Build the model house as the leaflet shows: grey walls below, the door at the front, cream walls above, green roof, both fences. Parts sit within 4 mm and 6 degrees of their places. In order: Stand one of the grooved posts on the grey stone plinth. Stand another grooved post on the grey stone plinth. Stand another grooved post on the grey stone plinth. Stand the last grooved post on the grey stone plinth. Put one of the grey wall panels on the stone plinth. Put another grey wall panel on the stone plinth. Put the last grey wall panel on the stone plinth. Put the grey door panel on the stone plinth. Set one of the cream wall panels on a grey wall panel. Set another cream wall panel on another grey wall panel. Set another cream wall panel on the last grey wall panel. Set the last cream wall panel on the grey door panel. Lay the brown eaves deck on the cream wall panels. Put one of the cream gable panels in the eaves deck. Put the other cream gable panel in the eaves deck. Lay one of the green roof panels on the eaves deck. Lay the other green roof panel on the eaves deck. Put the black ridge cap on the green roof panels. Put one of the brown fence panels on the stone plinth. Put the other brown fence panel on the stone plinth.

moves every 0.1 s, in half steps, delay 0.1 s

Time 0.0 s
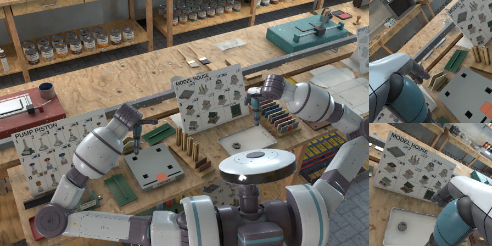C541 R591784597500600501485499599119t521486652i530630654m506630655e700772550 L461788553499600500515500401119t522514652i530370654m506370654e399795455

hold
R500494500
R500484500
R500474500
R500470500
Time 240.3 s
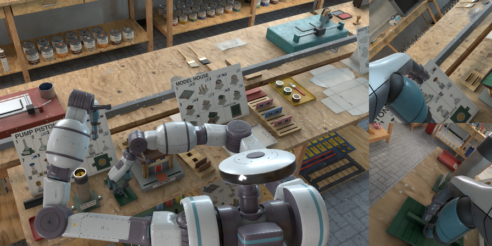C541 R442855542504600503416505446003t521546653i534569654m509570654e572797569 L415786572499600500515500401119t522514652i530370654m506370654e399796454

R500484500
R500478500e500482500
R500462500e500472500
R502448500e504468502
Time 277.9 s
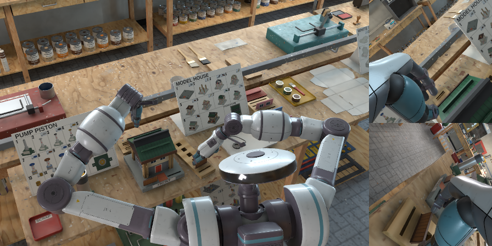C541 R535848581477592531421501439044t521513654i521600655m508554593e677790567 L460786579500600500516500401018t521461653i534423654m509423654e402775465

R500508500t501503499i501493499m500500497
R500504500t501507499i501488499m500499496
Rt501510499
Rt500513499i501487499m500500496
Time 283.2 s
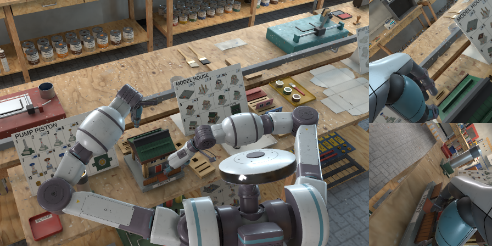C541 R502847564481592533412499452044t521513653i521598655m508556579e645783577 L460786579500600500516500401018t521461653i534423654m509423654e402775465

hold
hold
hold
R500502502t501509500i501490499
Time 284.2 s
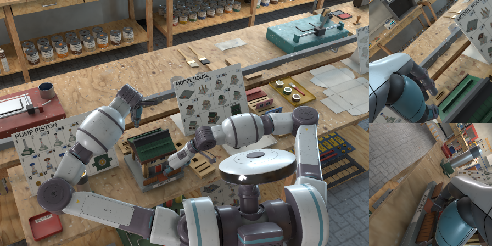C541 R502848565481592534412499452047t520511653i521600655m508556579e645782577 L460786579500600500516500401018t521461653i534423654m509423654e402775465

Rt500494500i500509500m500499504
Ri500509500m500500507
R502494498t501497500i500506500m500500507
R504486494t501500500m500500507
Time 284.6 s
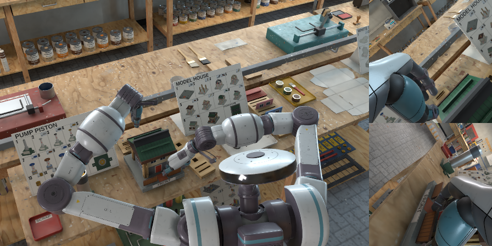C541 R502847564481592534412499452056t521506653i521609655m508555585e645782577 L460786579500600500516500401018t521461653i534423654m509423654e402775465

R505474492m500499506
R507466489m500499506
R507460485
R509456481e510466495
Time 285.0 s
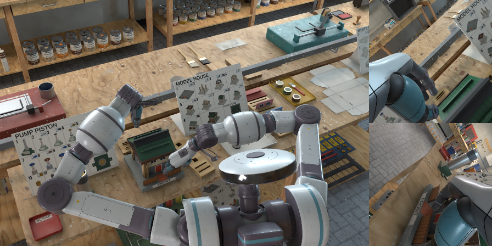C541 R503841562481592534412499453055t521506653i521609655m508554592e646779577 L460786579500600500516500401018t521461653i534423654m509423654e402775465

R514446475 Le500500500
R520436467
R523422458
R529422450500500498500
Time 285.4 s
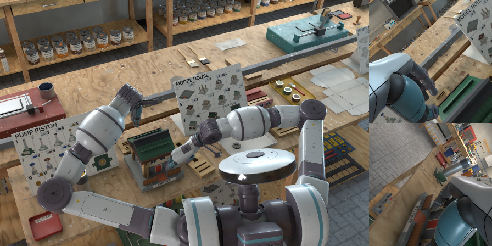C541 R507827555480592534412499453055t521506653i521609655m508554593e650769574 L460786579500600500516500401018t521461653i534423654m509423654e402775465

R528416448
R528416448
R528418448498500498500e519444479
R528420448e518442477
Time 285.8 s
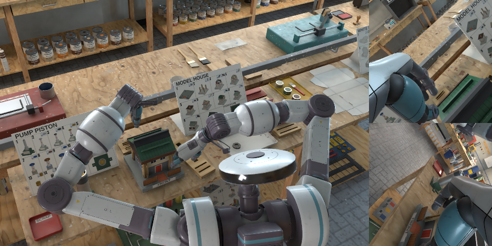C541 R513809544481592534412499453055t521506653i521609655m508554593e654758571 L460786579500600500516500401018t521461653i534423654m509423654e402775465

R527424450e519450479
R523434456e513460481
R520446465e509466483
R514458473
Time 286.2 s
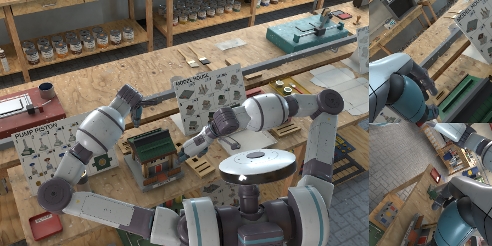C541 R518795534481592534412499453055t521506653i521609655m508554593e657749566 L460786579500600500516500401018t521461653i534423654m509423654e402775465

R511468481
R507480487
R504490494
hold
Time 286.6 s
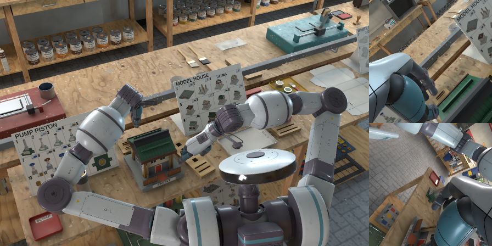C541 R520790531481592534412499453055t521506653i521609655m508554593e658746565 L460786579500600500516500401018t521461653i534423654m509423654e402775465

hold
hold
hold
hold
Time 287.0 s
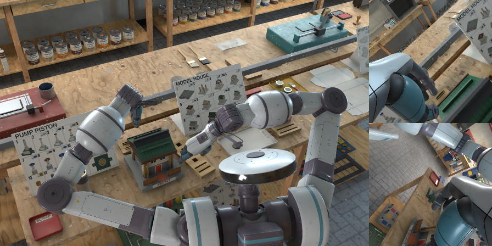C541 R520790531481592533412499453055t521506653i521609655m508554593e658746565 L460786579500600500516500401018t521461653i534423654m509423654e402775465

hold
hold
hold
hold
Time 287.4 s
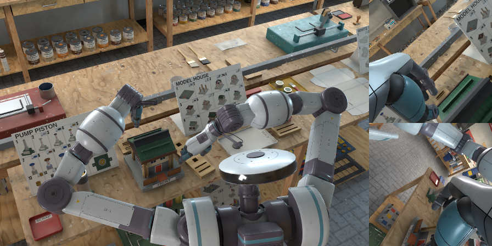C541 R520790531481592533412499453055t521506653i521609655m508554593e658746565 L460786579500600500516500401018t521461653i534423654m509423654e402775465

hold
hold
hold
hold
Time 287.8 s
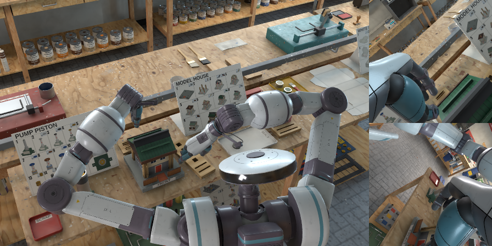C541 R520790531481592533412499453055t521506653i521609655m508554593e658746565 L460786579500600500516500401018t521461653i534423654m509423654e402775465

done
